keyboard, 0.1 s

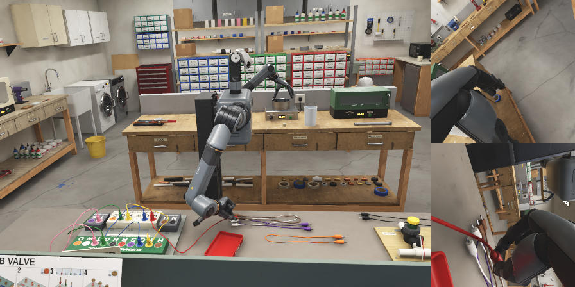R 35 795 1282, 66 73 16, -1 -21 98, 1, tips 14 33 123, 24 57 125, 6 45 64, -13 42 57. L 450 509 2354, 0 100 0, -99 0 13, 96, tips 17 13 122, 29 -106 123, 6 -107 125, -18 -107 121. Base. Camera 868, -2 33 94, 100 5 0

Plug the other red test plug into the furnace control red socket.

R> a20 r13 s5 i2 q4 j4 x1 ring 0 1 0
